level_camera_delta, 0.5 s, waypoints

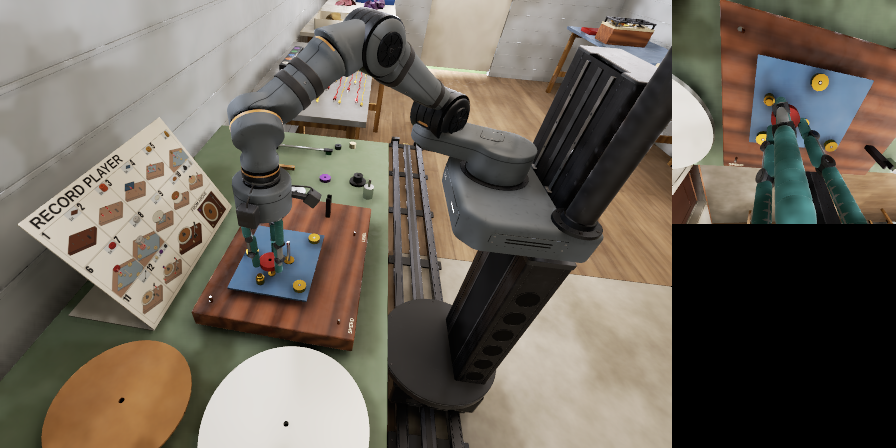R -108 528 490, 0 100 0, -71 0 70, 40. Base. Camera 651, 4 66 75, 100 -6 0

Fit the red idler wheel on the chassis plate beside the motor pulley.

R502518500500501500491 B500499500
